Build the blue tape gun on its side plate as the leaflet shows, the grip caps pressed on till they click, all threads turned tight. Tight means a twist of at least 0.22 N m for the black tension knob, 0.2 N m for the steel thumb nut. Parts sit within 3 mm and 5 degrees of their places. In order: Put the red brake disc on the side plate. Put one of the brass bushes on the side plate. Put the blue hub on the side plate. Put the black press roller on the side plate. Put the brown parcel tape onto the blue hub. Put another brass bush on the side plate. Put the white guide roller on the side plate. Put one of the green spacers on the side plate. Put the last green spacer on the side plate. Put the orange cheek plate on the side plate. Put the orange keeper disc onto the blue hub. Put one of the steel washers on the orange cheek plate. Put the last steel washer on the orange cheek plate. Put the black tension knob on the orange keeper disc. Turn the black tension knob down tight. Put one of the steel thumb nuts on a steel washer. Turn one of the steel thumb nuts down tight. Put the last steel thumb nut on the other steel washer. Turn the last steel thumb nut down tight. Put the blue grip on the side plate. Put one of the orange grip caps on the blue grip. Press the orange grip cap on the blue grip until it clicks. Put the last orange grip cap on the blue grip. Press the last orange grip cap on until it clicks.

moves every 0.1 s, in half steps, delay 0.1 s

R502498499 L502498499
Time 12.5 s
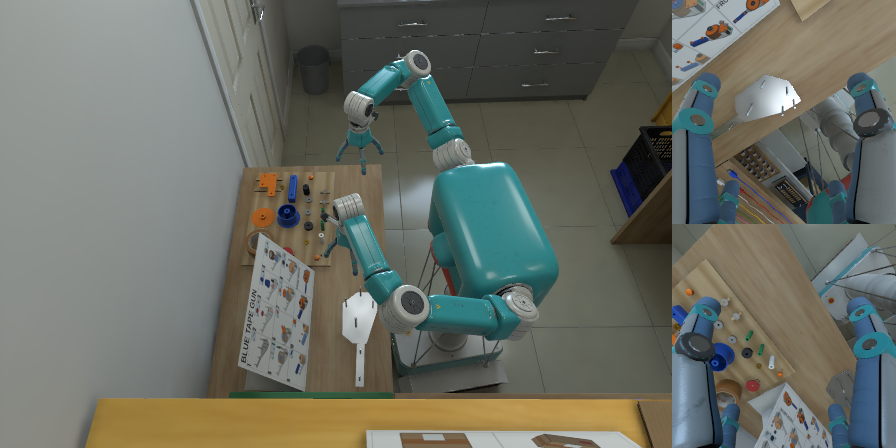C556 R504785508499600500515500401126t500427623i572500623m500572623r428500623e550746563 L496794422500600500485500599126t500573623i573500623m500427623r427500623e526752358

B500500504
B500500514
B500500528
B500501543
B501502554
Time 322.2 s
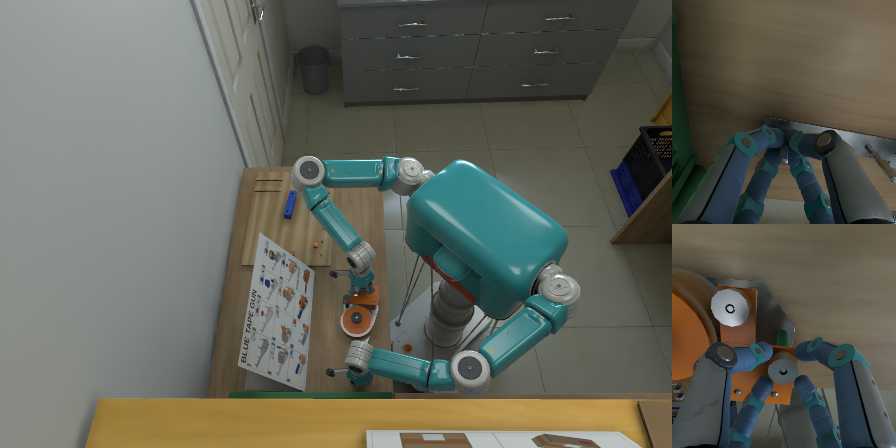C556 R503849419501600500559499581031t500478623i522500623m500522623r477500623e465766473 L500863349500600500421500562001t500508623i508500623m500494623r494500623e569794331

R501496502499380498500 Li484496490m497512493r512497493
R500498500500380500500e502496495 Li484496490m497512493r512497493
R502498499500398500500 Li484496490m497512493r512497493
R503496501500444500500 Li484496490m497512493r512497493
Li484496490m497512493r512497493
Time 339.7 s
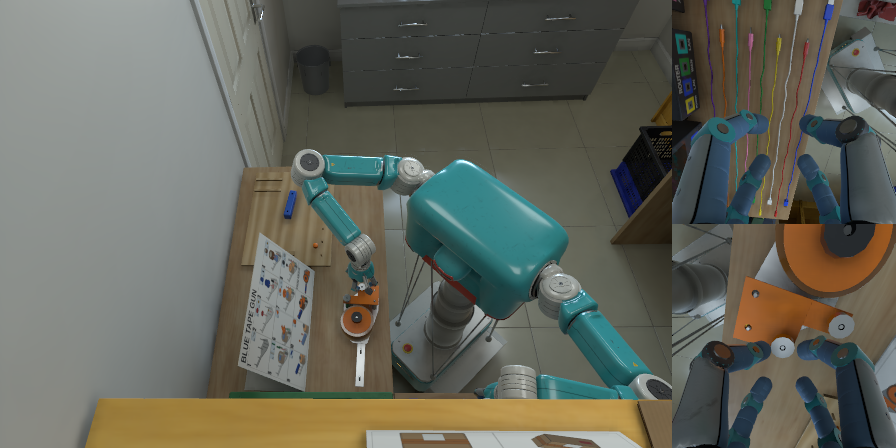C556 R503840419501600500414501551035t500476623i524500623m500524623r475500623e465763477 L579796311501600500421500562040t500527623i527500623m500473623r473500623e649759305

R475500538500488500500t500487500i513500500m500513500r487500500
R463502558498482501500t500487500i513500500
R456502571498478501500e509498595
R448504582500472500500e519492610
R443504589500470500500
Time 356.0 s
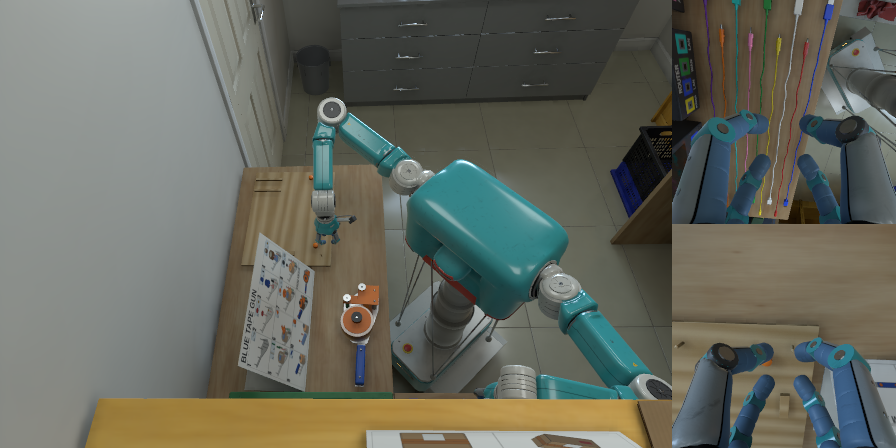C556 R474840466500600500429500429030t500479623i522500623m500522623r479500623e483763531 L579796311501600500421500562040t500527623i527500623m500473623r473500623e649759305

R473498609500498500500
R475498608e582492554
R476498610500498500500
R475498608500496500500
R476498610
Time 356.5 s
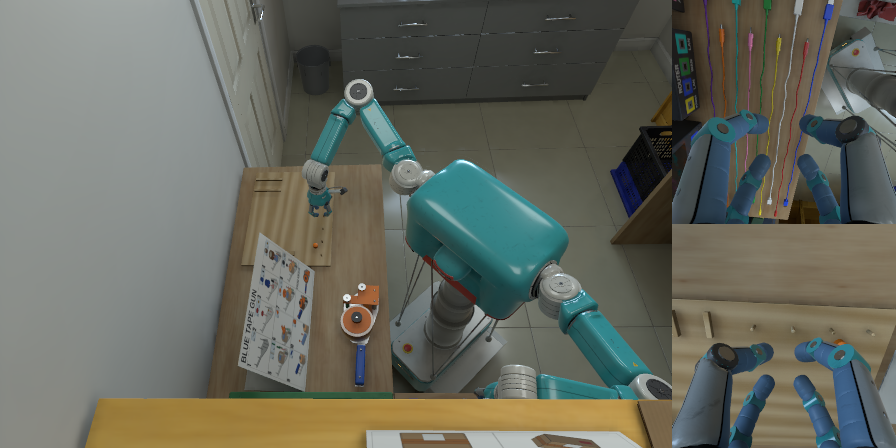C556 R467840495500600499430500428030t500479623i522500623m500522623r479500623e506759548 L579796311501600500421500562040t500527623i527500623m500473623r473500623e649759305

R475498608
R475498608501498502500e543500513
R476498610501496502500e535504511
R475498608e524504508
R475500608502498499500e514504504
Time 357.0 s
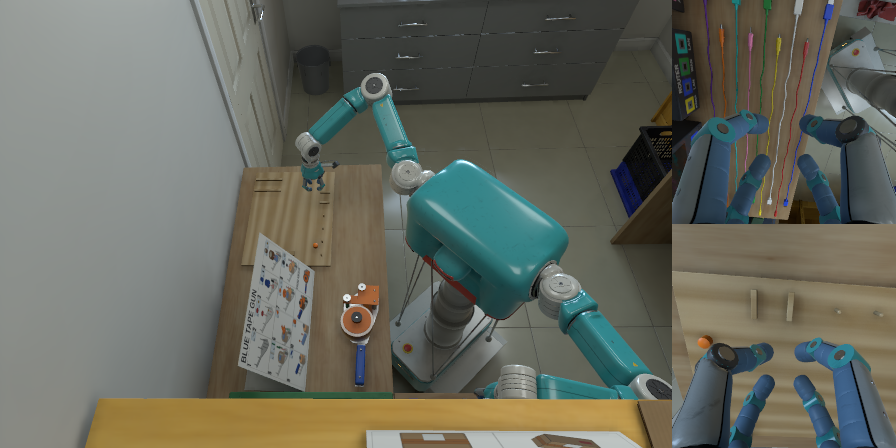C556 R460840525500600499432499427030t500479623i522500623m500522623r479500623e520758553 L579796311501600500421500562040t500527623i527500623m500473623r473500623e649759305

R476506605502498499500e504506503
R479524593500496500500e489510501
R484546576
R489558549
R494560523
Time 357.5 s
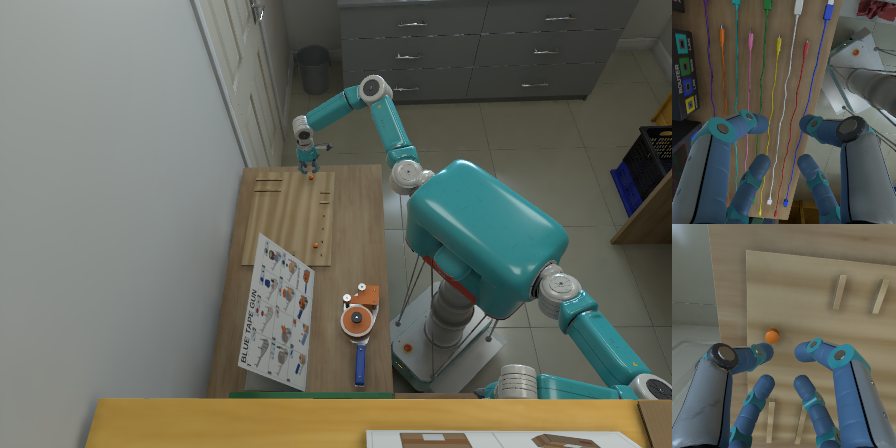C556 R455847549500600499434500425030t500479623i522500623m500522623r479500623e520760554 L579796311500600500421500562040t500527623i527500623m500473623r473500623e649759305

R498552510
R500540504
R500520500
hold
hold
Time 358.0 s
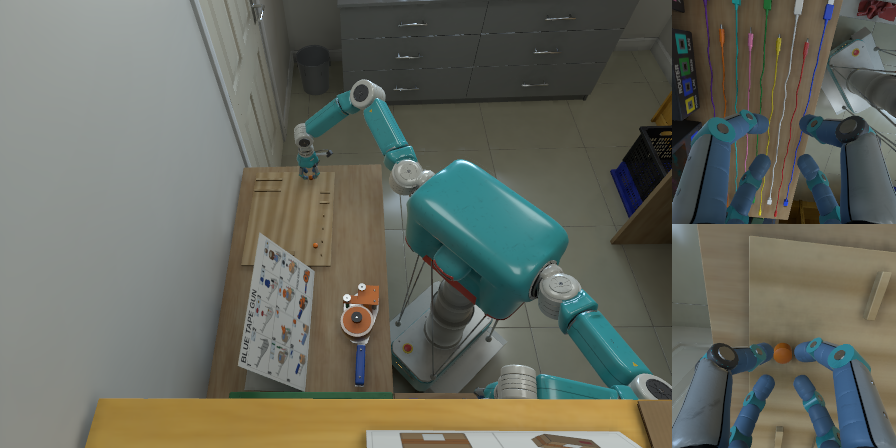C556 R454858551500600500434500425030t500479623i522500623m500522623r479500623e513762552 L579796311501600500421500562040t500527623i527500623m500473623r473500623e649759305

hold
R501510502
R502522504
R501524502
R501520502
R503510501
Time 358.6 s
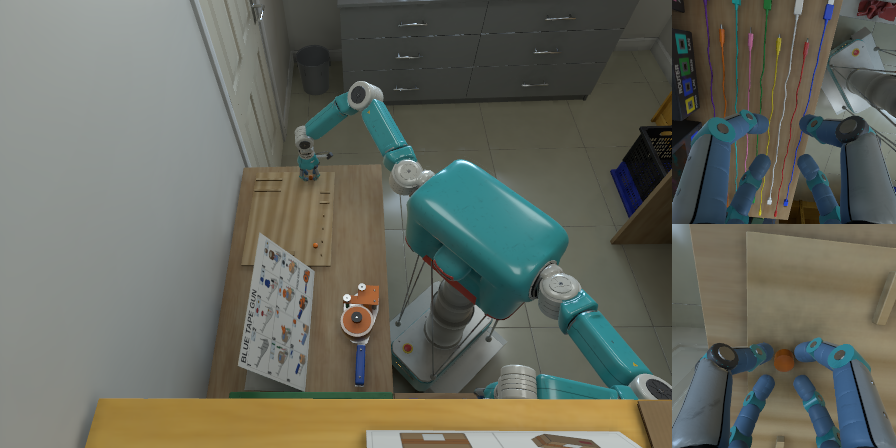C556 R454862552500600500434500425030t500479623i522500623m500522623r479500623e511763552 L579796311501600500421500562040t500527623i527500623m500473623r473500623e649759305

hold
R500498500
hold
Rt500505500i496500500m500496500r504500500
Ri495500500m500495500r505500500
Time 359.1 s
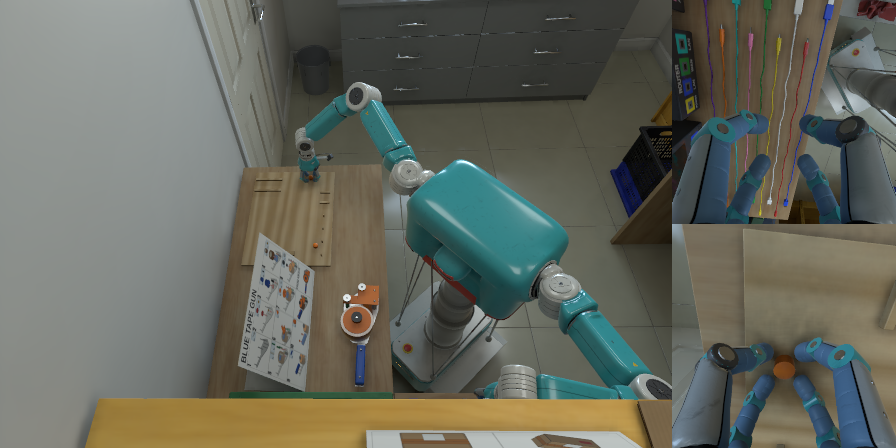C556 R454864552500600500434500425030t500479623i522500623m500522623r479500623e510763551 L579796311501600500421500562040t500527623i527500623m500473623r473500623e649759305

Rt500505500m500495500r505500500
Rt500505500i495500500m500495500r505500500
Rt500505500i495500500m500495500r505500500
Rt500505500i495500500m500495500r506500500
Rt500502500i495500500m500499500r506500500
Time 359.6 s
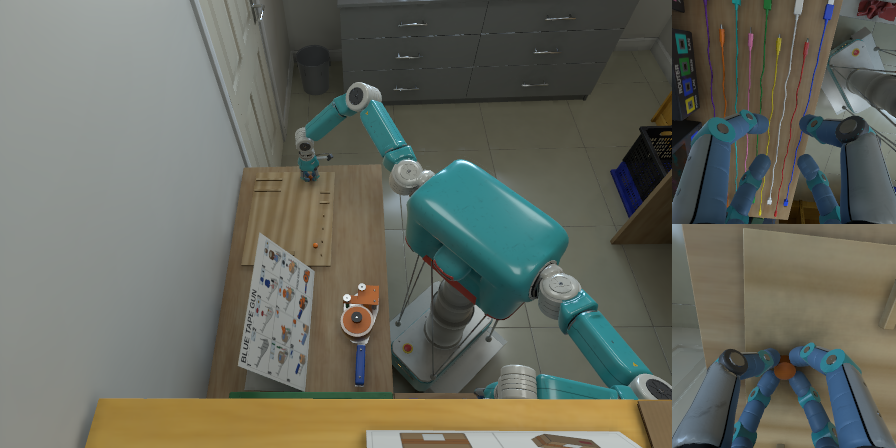C556 R454864552500600500434500425016t500486624i515500623m500515624r485500624e510763551 L579796311501600500421500562040t500527623i527500623m500473623r473500623e649759305

Rt500503498i496500498m500495498r504500498
Rt500508496i489500494m500488494r510500494
Rt500512493i484500490m500482490r516500490
Ri483500491m500482490r517500490
R500498500500498500500r516500491
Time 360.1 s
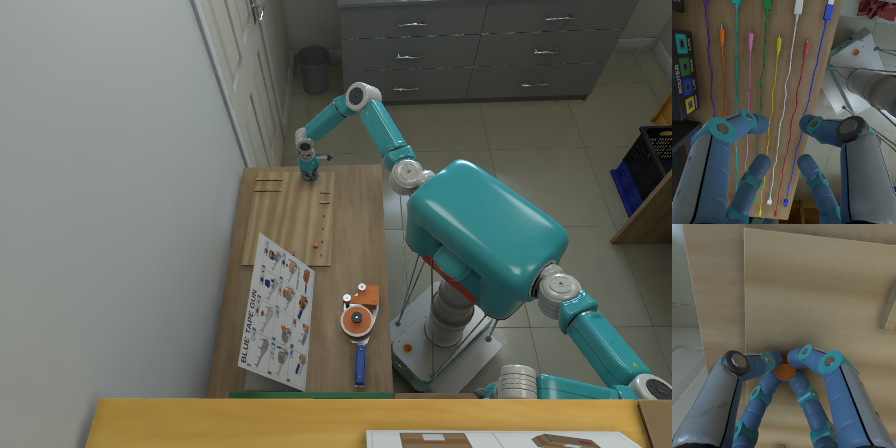C556 R454864552500600500434500425012t500488623i513500623m500514623r487500623e510763551 L579796311501600500421500562040t500527623i527500623m500473623r473500623e649759305

Ri485500492e493494495
hold
R502494499i485500491
R502476499
R503454501
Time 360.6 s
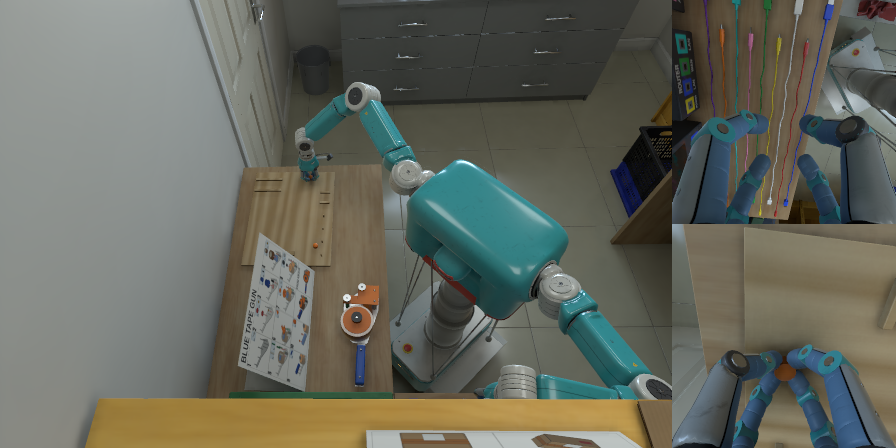C556 R454863551500600500434500425012t500488623i513500623m500514623r488500623e509762551 L579796311501600500421500562040t500527623i527500623m500473623r473500623e649759305

R503432494
R504418482
R509424452
R516438424
R521460403500498500500
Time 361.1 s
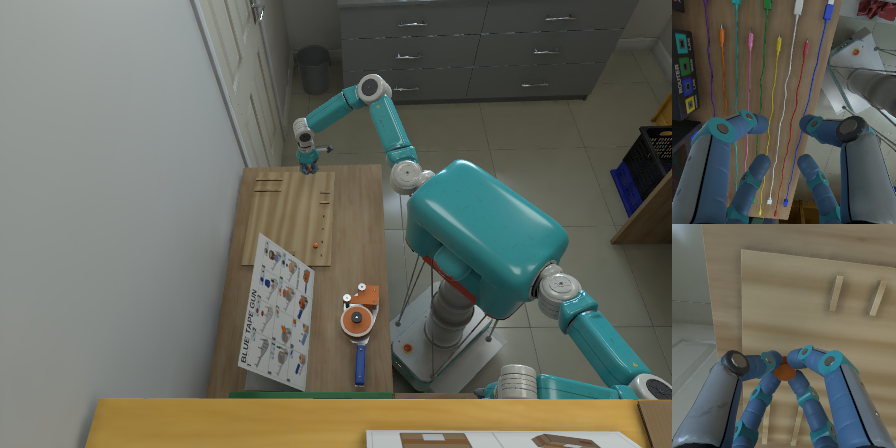C556 R456845544500600500434500425012t500488623i513500622m500514623r488500623e519758553 L579796311501600500421500562040t500527623i527500623m500473623r473500623e649759305

R522480396
R525492392
R525496392
R524498390499498498500
R524498390
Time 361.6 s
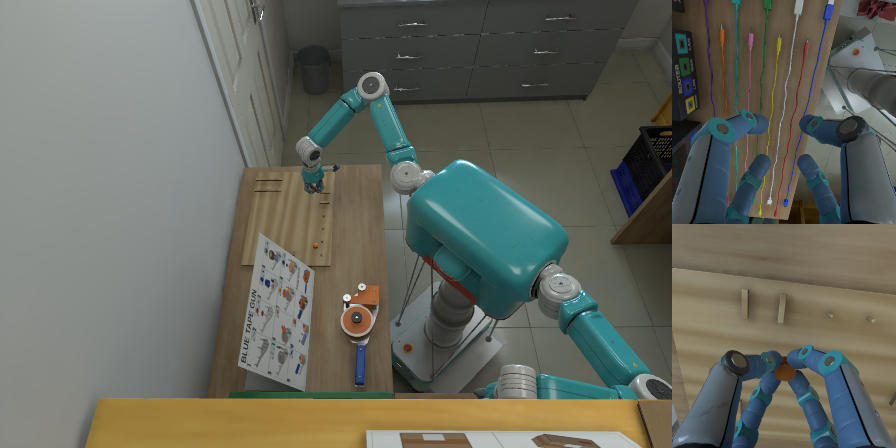C556 R462841515500600500435500424012t500488623i513500622m500514623r488500623e518755551 L579796311501600500421500562040t500527623i527500623m500473623r473500623e649759305

R525498392500498500500
R524498395
R525498392
R522498391
R524498390500498500500
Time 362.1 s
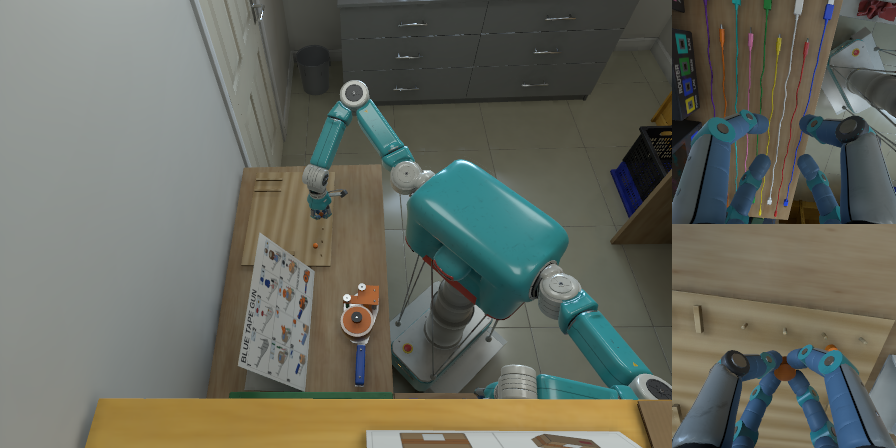C556 R469841486500600500436500423012t500488623i513500622m500514623r488500623e502758545 L579796311500600500421500562040t500527623i527500623m500473623r473500623e649759305

R523498393
R525498392
R524498395e422522419
R525498392498498501500
R522496391
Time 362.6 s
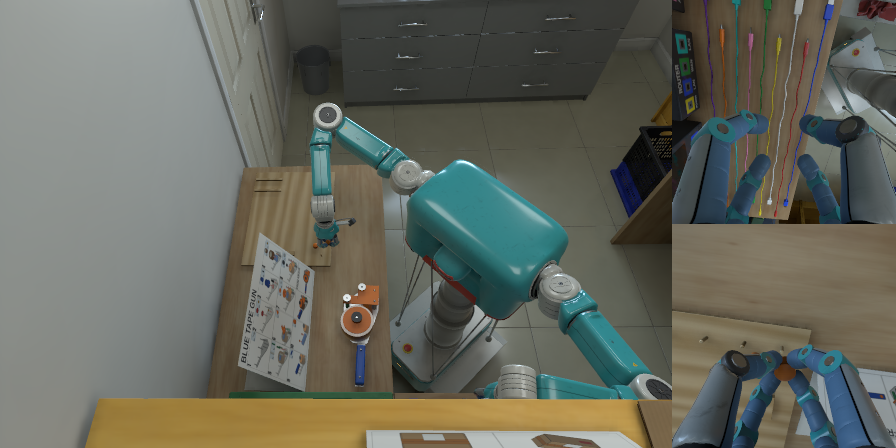C556 R475841456500600500437500422012t500488623i513500622m500514623r488500623e480765528 L579796311501600500421500562040t500527623i527500623m500473623r473500623e649759305

R523498393
R525498392
R525498392500498500500
R525498392i486501492e474514381
R525498392e484510384
